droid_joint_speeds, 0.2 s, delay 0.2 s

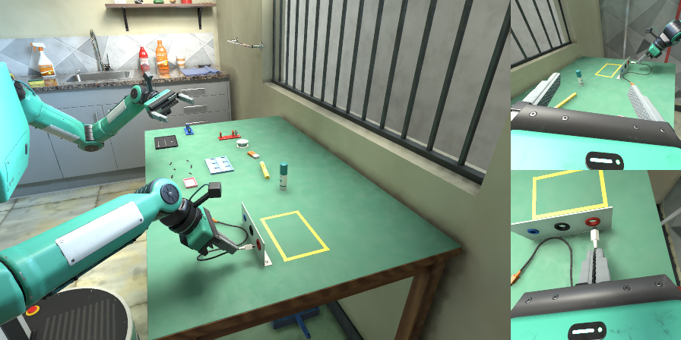R joints 49 77 -61 119 -136 56 55, 589 -424 873, 65 -4 -76, -6 -100 0, 3. L joints 32 37 -23 118 85 -44 138, 594 103 1057, 46 -88 -9, -86 -41 -31, 110. Torso joints 579. Camera 436 -933 1338, 35 82 -45, 92 -40 -2

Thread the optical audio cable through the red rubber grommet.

[0.09, -0.09, -0.03, -0.14, 0.05, 0.01, -0.09, 1.00, 0.00, 0.00, 0.00, 0.00, 0.00, 0.00, 0.00, 0.00, -0.001]
